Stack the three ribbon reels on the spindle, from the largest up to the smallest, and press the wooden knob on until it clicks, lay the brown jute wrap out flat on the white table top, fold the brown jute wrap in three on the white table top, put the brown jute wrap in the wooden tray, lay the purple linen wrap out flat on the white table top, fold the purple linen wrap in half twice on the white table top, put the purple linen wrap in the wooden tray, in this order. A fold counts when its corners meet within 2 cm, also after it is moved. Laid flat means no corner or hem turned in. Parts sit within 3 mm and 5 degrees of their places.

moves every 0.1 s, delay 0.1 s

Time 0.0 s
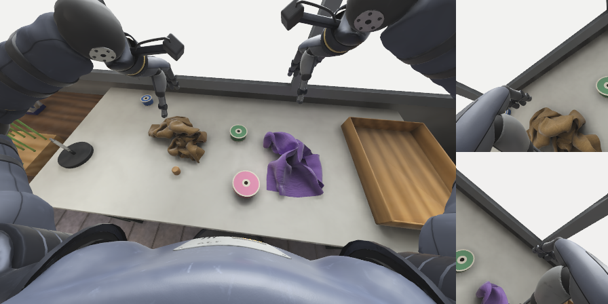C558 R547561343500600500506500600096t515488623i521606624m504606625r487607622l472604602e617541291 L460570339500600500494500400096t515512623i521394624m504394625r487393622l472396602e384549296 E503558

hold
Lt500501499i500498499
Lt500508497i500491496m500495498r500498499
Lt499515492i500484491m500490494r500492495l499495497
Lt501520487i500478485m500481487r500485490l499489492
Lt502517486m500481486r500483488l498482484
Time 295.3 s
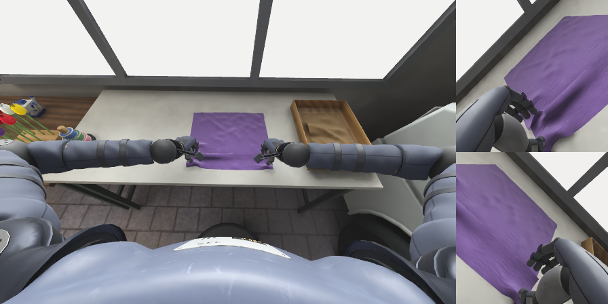C558 R543641332499600504486496599034t515523624i521572626m504571625r487572621l473573609e621569282 L462641335500600504480504402034t515477625i521429626m504429625r487428622l473426610e381571288 E503558

R513529498508500501500t500499500i500498500r500498500l500497500 L491529497507500498500t500499500i500502500m500501500r500503500l500503500
R507529499504500501500t500506498i500495498m500498499 L495529500504500499500t501489498i499509499m500506499
R502523500t500502500i500498500m500499500e496509500 L498523501t500498500i500503500m500503500r500503500l500503500
R500512500t501508498i500494499m500498499r500494500l500495500 L500512500t500495499i500503499r500505500l500505500
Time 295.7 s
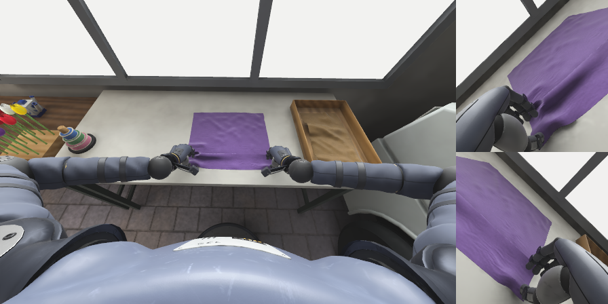C558 R549651332498599516486484598023t515528624i521566625m504565625r487566621l473567609e624575275 L458652335503599515480516403023t515472624i521435625m504432625r487434622l472431610e379577282 E503558

R499503500t502515496i499490498m500496499l500495500 Lt501489496i500507498m500503499r500505500l500506500
R500503500t500497501i500501500m500500501r500501500l500501500 L500502500t502481493i499512496m500506498
Ri500504501m500501501
Rr500504500 Lt500492498i500505499r500502500l500502500
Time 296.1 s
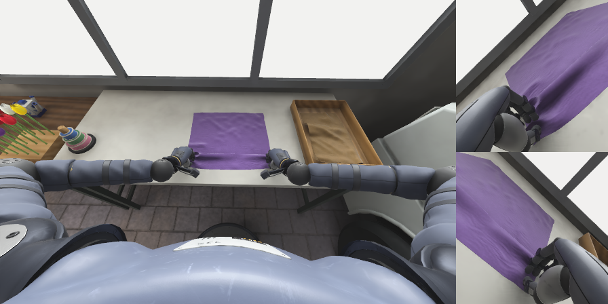C558 R549655332498599516486484598006t516539621i521558624m504562624r487561621l473563609e623576276 L458655335503599515480516403004t517458620i521443623m504436624r487439622l472437610e380578282 E503558

Rt499490503 Lt500498500i500503500m500501501
Rt499490503 L500499500t500501501i500502500m500500501r500503500l500502500
Rt499490503 Lt499503502i500501500r500503500l500502500
Rt499490502 Lt499504502l500503500
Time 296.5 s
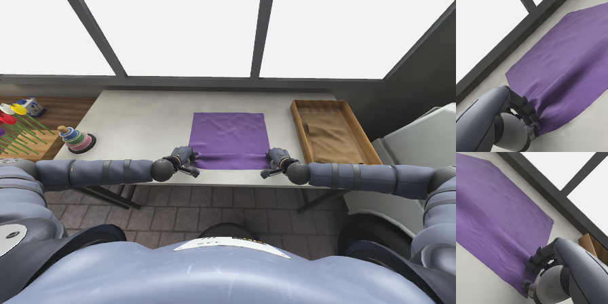C558 R549654333498599516486484598016t515533624i521564625m504564625r487565622l473567609e623576276 L458655335503599516480516403001t516457621i520443624m504439624r487441622l472439610e380578282 E503558

Rt499490502 Lt499505502i500500501m500500501r500502500
Rt499490502 Lt500504501i500499501
Rt500490501 Lr500501500
Rt500490501 Lt500503501r500501500l500501500
Rt500490501 Lt500503501
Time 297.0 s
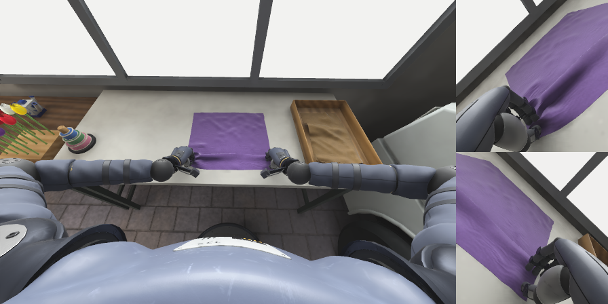C558 R549654333498599516486484598019t515530624i521564625m504564625r487565622l473567609e623576276 L458654335503599516480516403006t516462623i521443625m504439625r487444622l472442610e380578282 E503558

hold
R501504494 L500500496t500503501
R502504485 L499500487
R502504478 L499500481t500503501
R502504477 L498501479e495499493
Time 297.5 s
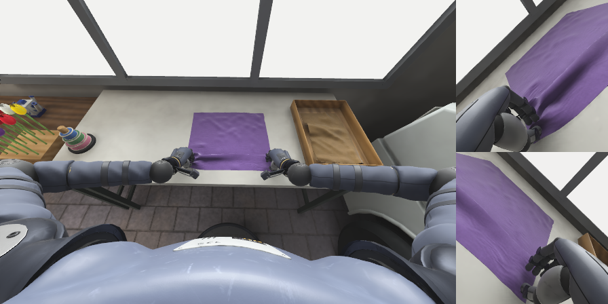C558 R549654330498599516486484598020t515529624i521564625m504564625r487565622l473567609e624576274 L458654332503599515480516403007t515463623i521442625m504439625r487445622l472443610e379578280 E503558

R502504478 L498501480
R502504479t500492502 L499501481
R501496484 L499493486
R501481491 L499478493
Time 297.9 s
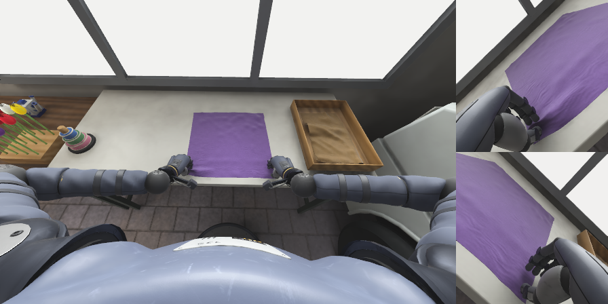C558 R549653321498599516486484598021t515528624i521564625m504564625r487565622l473567609e626577270 L457654323503599516480516403008t515463623i521442625m504439625r487445622l472443610e377578277 E503558

R502471498502499501500t500499500e509484494 L498470499502502499500t500505500i500494500m500497500r500491500l500493500
R505473500506496502500t500506499e511483488 L495473501506504498500t500506500r500492500
R506480500510494503500t500507499 L492480501509506497500m500497500r500492500
R506486499512493503500t500506499 L492486501512508495500l500495500
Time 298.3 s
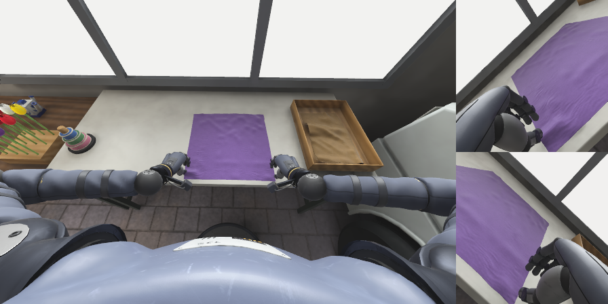C558 R551644319496598520483480597026t515523626i521564625m504564625r487565622l473567609e630572266 L455644322505598519478520405016t515468624i521438625m504437625r487439622l472438610e373573273 E503558

R506489500513492504500 L491489501513509495500
R507490500513491504500 L490491501513509495500
R508491500513491504500 L490491501513508495500
R508491500513491504500 L490492501513508495500
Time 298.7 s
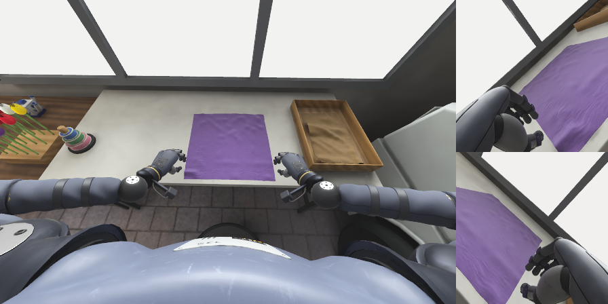C558 R553638320488592537474461588020t515529625i521564625m504564625r487565622l473567609e634568256 L452638323515592536468539414020t515471624i521436625m504436625r487436622l472433610e368566263 E503558

R507493501512493504500 L492493501511508496500
R505495500509495503500 L494495501508506497500
R503497500505496501500 L496496501505503498500
hold
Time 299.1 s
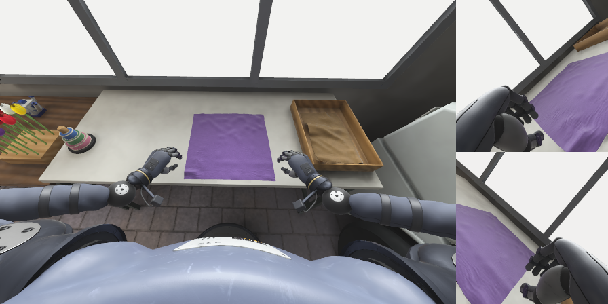C558 R556634320478584550467445577020t515529625i521564625m504564625r487565622l473567609e637566248 L449634324525584548462554425020t515471624i521436625m504436625r487435622l472433610e365563257 E503558

hold
hold
R492506507503500502500 L510506506503500499500
R485513515505500503500 L519513512505500498500
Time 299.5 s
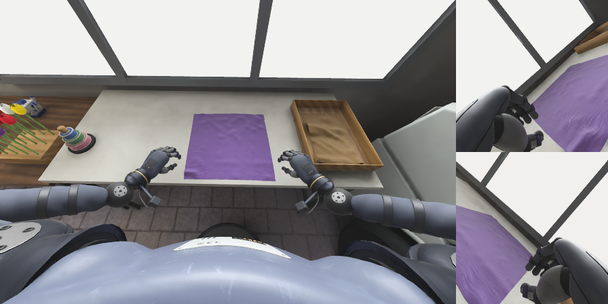C558 R556634320477583551466444576020t515529625i521564625m504564625r487565622l473567609e637565247 L448634324526583549462556426020t515471624i521436625m504436625r487435622l472433610e365562257 E503558

R481521519506500503500 L524520517506500497500e515531526
R481526518506500503500e482530526 L524525517506500497500
R488528511504500502500e485524519 L516528510504500498500
R495526503 L506528503
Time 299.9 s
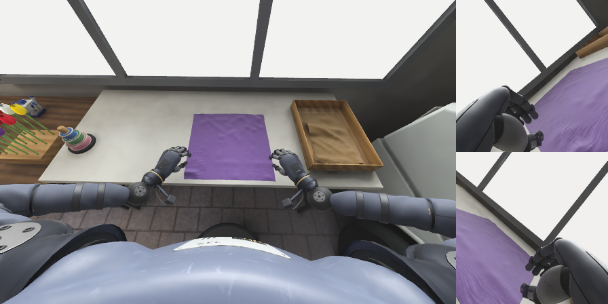C558 R548642327473577558468436570020t515529625i521564625m504564625r487565622l473567609e631577257 L458642330529577556464563432020t515471624i521436625m504436625r487435622l472433610e371575266 E503558

R499521499 L501522500
R500515499 L500516499
R501508500 L500509500
R500503500
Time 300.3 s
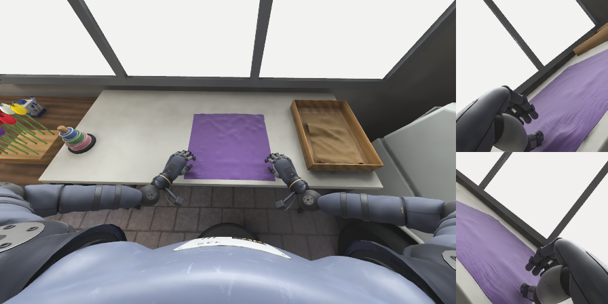C558 R547652329473576559469435569019t515530624i521564625m504564625r487565622l473567609e627583260 L459652332530576557464565432020t515471624i521436625m504436625r487435622l472433610e375582269 E503558

Lt500502501
Rt500497501 L500501500t499502501
R500501498t500496501 L500501498
R500501489t500495501 L499501488t499503501
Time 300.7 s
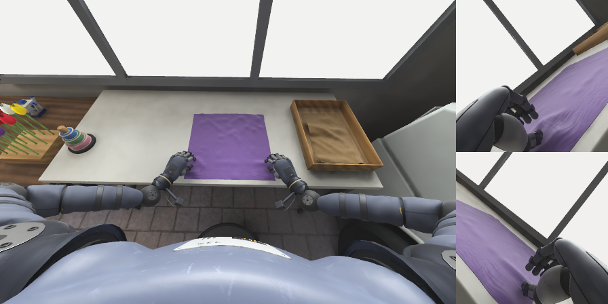C558 R547652329473576559469435569017t515532624i521564625m504564625r487565622l473567609e627583260 L460652331530576557464564432017t515468624i521436625m504436625r487435622l472433610e376583269 E503558

R499501478 L499501478t500504501
R499501474t500494501 L499500474
R500501476t500493501 L500500477t500506501
R500501486 L500501487t500506501
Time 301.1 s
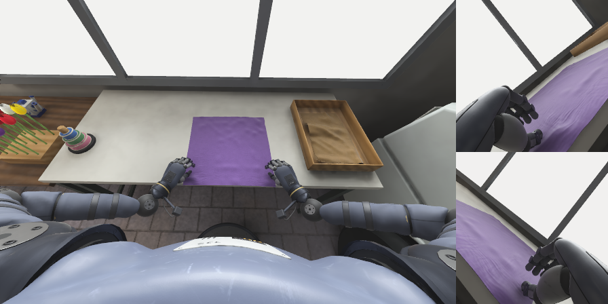C558 R547652320473576559469435569018t515532624i521564625m504564625r487565622l473567609e628583257 L459652323530576557464564432017t515468624i521436625m504436625r487435622l472433610e374582266 E503558

R500502495t501493501 L500501496t500506501
Lt500506502
Rt501493501
Rt500492501 Lt500507502
hold
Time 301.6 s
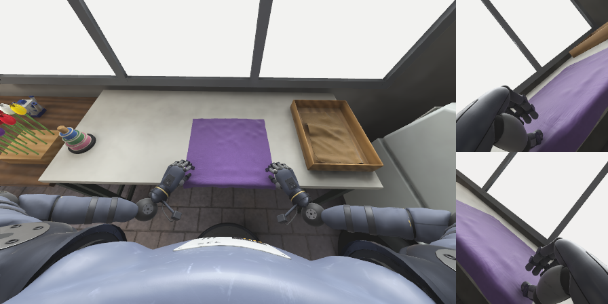C558 R547652318473576559469435569018t515531624i521564625m504564625r487565622l473567609e629583255 L459652320530576557464565432018t515469624i521436625m504436625r487435622l472433610e374582265 E503558

hold
Rt500491502 Lt501508501
hold
Lt501509501
R500500499t501486502i500505500m500505500r500505500l500505500 L500500500t500513501i500496500m500496500r500496500l501496500
R500487498t501475501i500513500m500513500r500512500l500513500e504491500 L500487499t501523500i500487500m500488500r500489500l501488500
R501476496500501500500t501466499i500519500m500517500r500515500l500517500 L500475496t501533498i500480500m500483500r501485500l500483500
R501478485505501502500t500477498m500515500r500513500 L498477485505500497500t500521498m500484500r500487500l500487500
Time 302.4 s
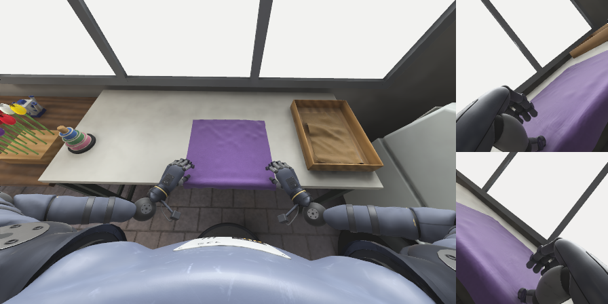C558 R547648317473576559469435570043t516515626i521572625m504572626r487573622l473575609e630581255 L459648320530577557464564432041t516484625i521429625m504428625r487429622l473426610e373581264 E503558

R502487471510500504500t499497499r500509500 L497488472510500495500t499504499r500489500l500493499
R502499461512500506500t499508500l500504500 L497500461512500494500t499493500l500496499e502510491
R501508456514500506500i500501500r500503500 L497508457514500493500t500493501e506518493
R500514458515500506500t500505500 L497513458514500492500l500498500
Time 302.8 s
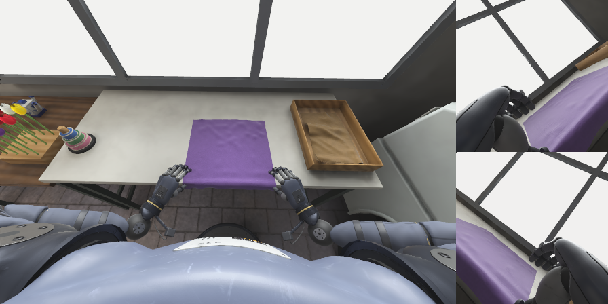C558 R547644305469565569474424560063t515506624i521584625m504584625r487584622l472586609e631581250 L458644307535565567469576442062t515493624i521416625m504416625r487415622l472414609e371580260 E503558

R500517462515500507500 L497517462514501492500
R500520469514499507500 L498521469514501492500t500499500
R500522476514499506500e479531500 L499523476514500493500
R500520484512500505500e479528501 L500520484511500494500
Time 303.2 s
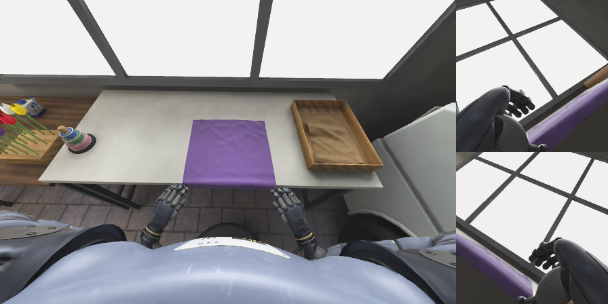C558 R547651290463545582482410541061t515509624i521584625m504584625r487585622l473587609e626593246 L457651292542545579479589461060t515491624i521416625m504416625r487415622l472413609e377592256 E503558

R500516490508500504500e483521500 L500515490508500496500
R500509495504500502500 L500508495504500498500
L500503498
hold
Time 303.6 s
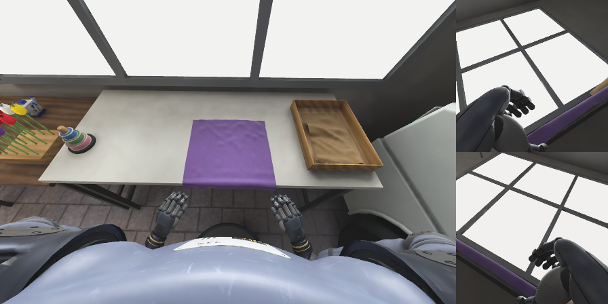C558 R547656285461533586486406530060t515509624i521584625m504584625r487585622l473587609e618602246 L457656288544534583484594470060t515491624i521416625m504416625r487415622l472413609e384602255 E503558

hold
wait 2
L499500500
L499501501
hold
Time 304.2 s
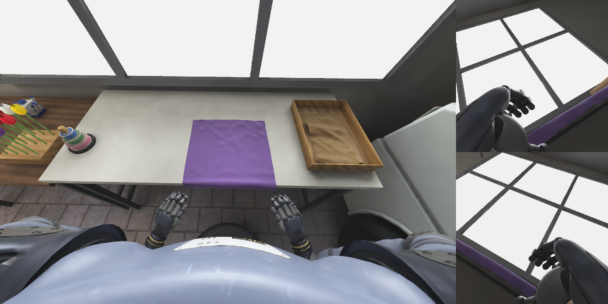C558 R547656286461534586486406531060t515509624i521584625m504584625r487585622l473587609e618602246 L457656288544534583484594470060t515491624i521416625m504416625r487415622l472413609e384602255 E503558

hold
hold
R500508513 L501507512501500500500
R501515526501500500500 L501513525501499499500
R501514531 L501513531501499499500
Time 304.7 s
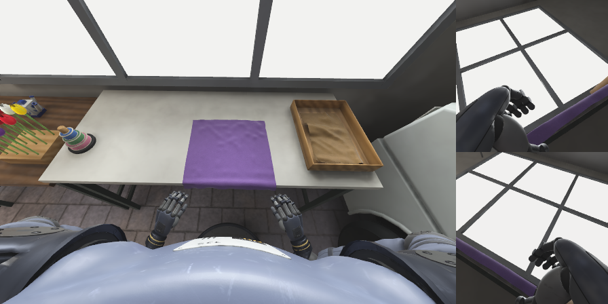C558 R547657288461534586486406531060t515509624i521584625m504584625r487585622l473587609e618603247 L457658291544534583484594470060t515491624i521416625m504416625r487415622l472413609e385602256 E503558

R501511530500501501500 L501510529
R501505527 L501505527
R501500524500500500500 L500500524
R501496520 L500496520500500500500
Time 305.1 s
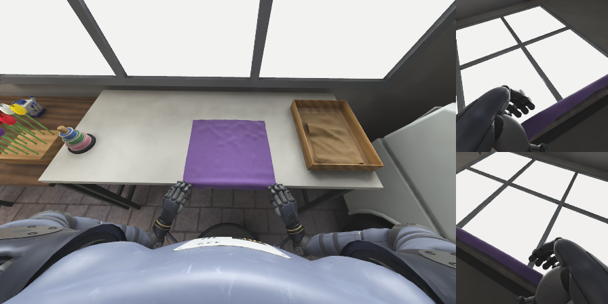C558 R547662301461532586488405530060t515509624i521584625m504584625r487585622l473587609e614605251 L457662303544532584485595471060t515491624i521416625m504416625r487415622l472413609e388605259 E503558

R501494515 L500494515
R501491507 L500491507
R500489500 L500489500e495493504
R499489496 L500489496
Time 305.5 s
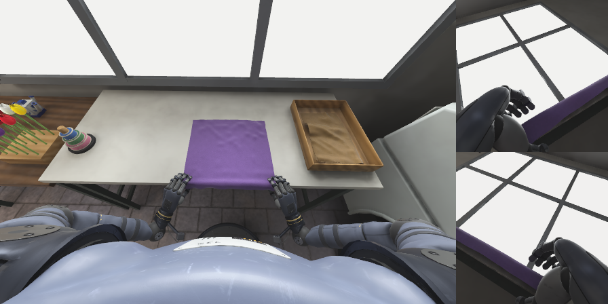C558 R548660307461532586487405530060t515509624i521584625m504584625r487585622l473587609e615603253 L457659310544532584485595471060t515491624i521416625m504416625r487415622l472413609e387603262 E503558

R500489495 L500489496
R500489496 L500489496
R500489497 L500489497
R500493498 L500493498t499498500
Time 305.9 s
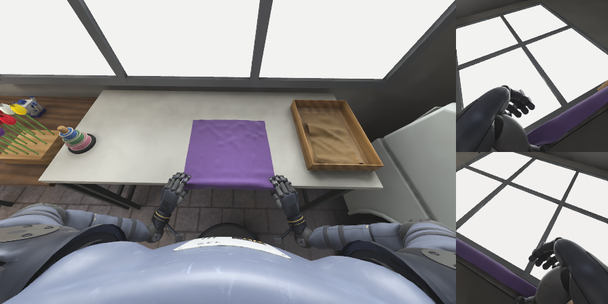C558 R548655306461533586487405530060t515509624i521584625m504584625r487585622l473587609e618600253 L457655308544533584485595471061t516492624i521416625m504416625r487415622l472413609e384600262 E503558

hold
hold
hold
hold
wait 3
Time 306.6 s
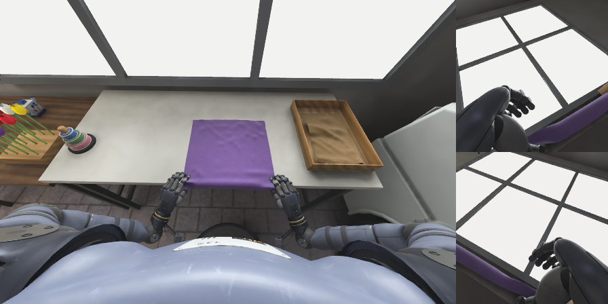C558 R548653305461532586487405530060t515509624i521584625m504584625r487585622l473587609e619599252 L457653308544532584485595471060t515491624i521416625m504416625r487415622l472413609e383599262 E503558

R500500500499500499500t500506500i500495500m500495500r500495500l500496500 L500501499499500500500t500495500i500506500m500505500r500505500l500505500
R500501500498500499500 L500501499499500501500
Ri500495500m500495500r500495500l500496500 L500501499499500501500t500495500i500506500m500505500r500505500l500505500
R500501500t500504500i500495500m500495500r500495500l500496500 L500501500t500496500i500505500m500505500r500505500l500504500
R500502499t500504500i500495500m500495500r500495500l500496500 L500502500t500496500i500504500m500505500r500505500l500505500
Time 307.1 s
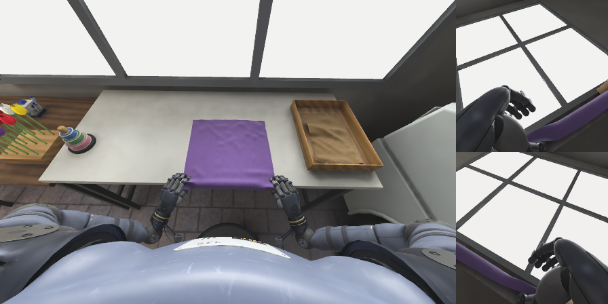C558 R548653305462534586486406531051t515514624i521579625m504579625r487580622l473583609e620599252 L457653308543534583484594470050t515486624i521422625m504420625r487420622l472418609e383599262 E503558

R500502499t500504500i500495500m500495500r500495500l500496500 L500502499t500496500i500504500m500505500r500505500
R500502499t500504500i500495500m500495500r500495500l500496500 L500502499t500496500i500504500m500505500r500506500l500505500
R500502500t500504500i500495500m500495500r500495500l500496500 L500502500t500496500i500504500m500505500r500506500l500505500
R500502500t500504500i500495500m500495500r500495500l500496500 L500502500t500496500i500504500m500505500r500506500l500505500
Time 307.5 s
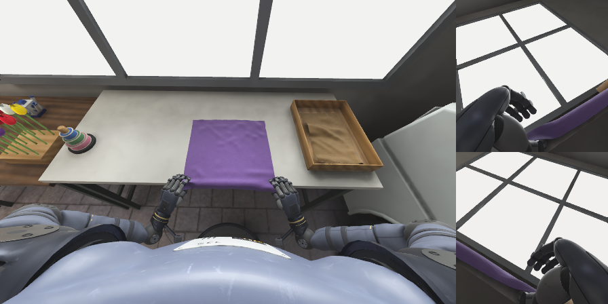C558 R548654305462534586486406531040t515518624i521573625m504573625r487574622l473578609e619599252 L457654307543534583484594470040t515482624i521427625m504426625r487426622l472424609e384599262 E503558

R500502499t500504500i500495500m500495500r500495500l500496500 L500502499t500496500i500503500m500505500r500506500l500505500
R500503499t500504500i500495500m500495500r500495500l500496500 L500502500t500496500i500504500m500505500r500506500l500505500
Rt500504500i500495500m500495500r500495500l500496500 L500502500t500496500m500505500r500506500l500505500
R500502500t500504500i500495500m500495500r500495500l500496500 L500502500t500496500i500503500m500505500r500506500l500505500
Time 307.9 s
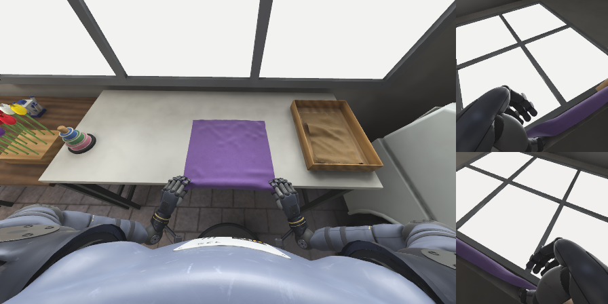C558 R548655305462534586486406531029t515523624i521567625m504567626r487568622l473573609e619600252 L457655307543534583484594470031t515478624i521431625m504433625r487434622l472430609e384600261 E503558

R500502500t500504500i500495500m500495500r500495500l500495500 L501502500t500495500i500503500m500505500r500506500l500505500
R500502499t500504500i500494500m500494500r500495500l500495500 L500502500t500495500i500503500m500505500r500506500l500506500
R500502499t500504500i500494500m500494500r500495500l500495500 L500502500t500495500i501503500m500505500r500506500l500506500
R500502500t500505500i500494500m500494500r500495500l500495500 L500502500t499494500i501504500m500505500r500506500l500506500
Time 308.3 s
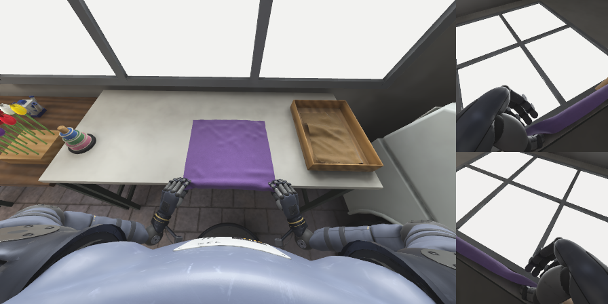C558 R548656305462534586486406531019t515527624i521561626m504561626r487562622l473567609e618601252 L457656307543534583484594470022t516474625i520435625m504439625r487441622l472437609e384600261 E503558

R500502500t500505500i500494500m500494500r500495500l500495500 L500502500t499494500m500505500r500506500l501506500
R500502500t500505500i500494500m500494500r500494500l500494500 L500502500t499494500i500504501m500505500r500506499l501506500
R500502500t499505500i500494500m500494500r500494500l500494500 L500502500t500493499i500504500m500505500r500506499l500506500
R500502500t499505500i500493499m500494500r500494500l500494500 L500502500t500492499i500505500m500505500r500505500l500506500
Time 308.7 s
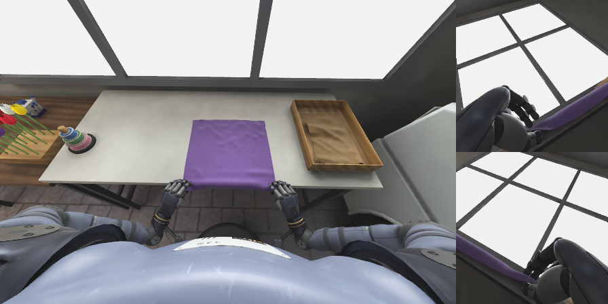C558 R548657304462534586486406531006t516532625i521554626m504553626r487556622l473561610e618601252 L457657306543534583484594470012t515469625i521439625m504445625r487448622l473444609e385601261 E503558

R500503500t499506500m500495499r500494500l500494500 Lt500492499i500506500m500505500l500505500
Rt500506500m500497498r500495500l500494500 L501502501m500506500r501502499
R500501502t500507499i500498499l500494500 L501500501499500500500t499494500i500506500
R500487504495500498500t500509499r501497499e512486503 L501487504495500502500t499494500i500506500m501503499
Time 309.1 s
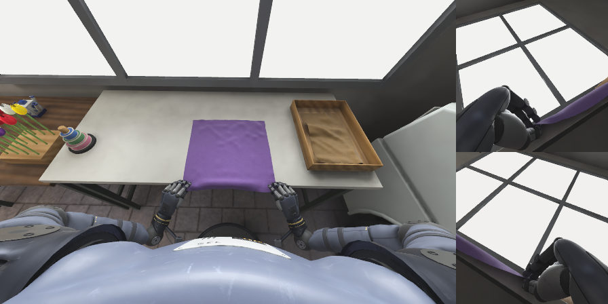C558 R548657304462534586486406531001t515536625i522551626m504553628r487551623l473554610e617602252 L457657307543533584484594470001t516463625i521445626m503448627r487450623l472451610e385601262 E503558

R500472506492500496500t500509499e522472502 L501472507492500504500t499493500i500507499m501502498
R500465508492500496500t499509499i499499500 L500464509493500504500t499490498i499507498
R500469506493500497500t500508498i499498499m500499499r500499499 L500469507493501503500i499505498m500504498
R500482502496500499500t501513495i499493497m500496498r500498499 L500482503496501502500t500485494i499508497m500507497
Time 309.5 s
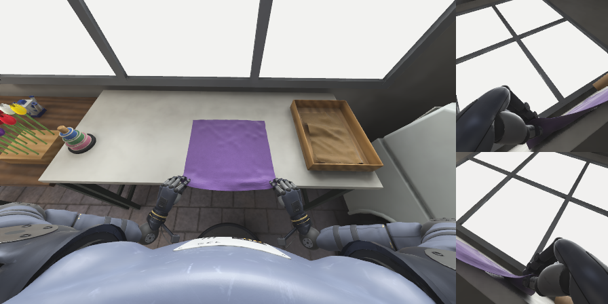C558 R548648306464543582482410540000t515540626i522552626m504551626r488548622l473550610e625592252 L457648308541543580480590462000t516463626i522448626m504448627r488452621l472451609e378592261 E503558

R500494500t502519493i499489496m501494498 L500494500499500501500t501478492i499511496m500509497r500501499
Rt502521491i499488495m501493497 Lt501476491i499511496
Rt502520492r500499499 L500500500t501475491m501508496
hold
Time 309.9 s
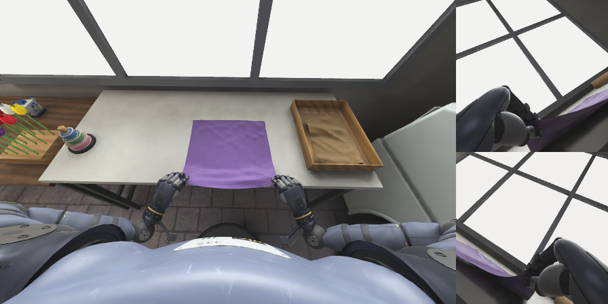C558 R548643306464547581481412543000t515541625i522551626m504550626r488546621l473549610e627588251 L457643309541547578478588458000t516463626i522451625m503450627r488453621l472451609e375587261 E503558

Ri498489496
hold
hold
hold
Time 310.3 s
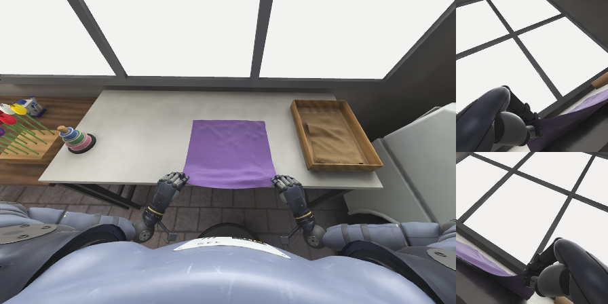C558 R548643306464547581481412543000t515541625i522551626m504550626r488545620l473549610e627588251 L457643309541547578478588459000t516463626i523450625m503451626r488453620l472451609e375587261 E503558

R501488510495500498500 L500488510496499502500
R501475521490501495500 L501475521491499505500
R501467528487501494500 L501467528487499507500
R500463530485501494500 L501463531485499507500
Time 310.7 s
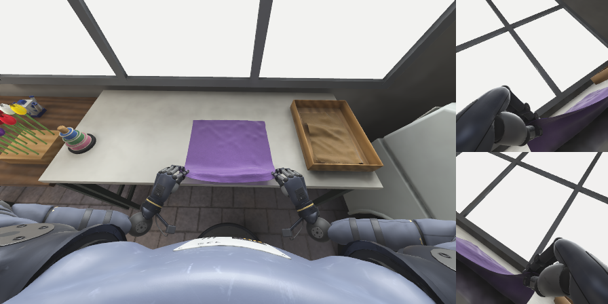C558 R548637312467556576478417552000t515541625i522551626m504550626r488545620l473549610e630582251 L458637315537556574474583450000t516463626i523450626m503450627r488453620l472451609e372582261 E503558

R500461531484502493500 L502460531485499507500
R500462530485501493500 L502462530486499507500
R500469524488501495500 L502469524488499506500
R500478517491501497500 L501478517491499504500
